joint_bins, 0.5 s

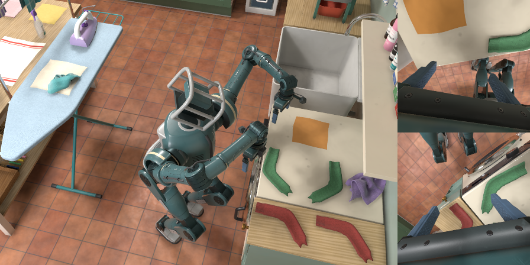R joints 132 8 -92 86 -49 97 -101, 350 35 1055, 0 0 -100, 0 100 0, 110. L joints 14 118 13 115 127 -101 29, 298 374 1016, 0 0 -100, 0 -100 0, 110. Torso joints 232. Base. Camera 739 -856 2458, -37 49 -79, 79 61 0

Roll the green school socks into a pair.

128 128 128 129 128 128 128 255 128 128 128 129 128 128 129 255 158 128 128 128
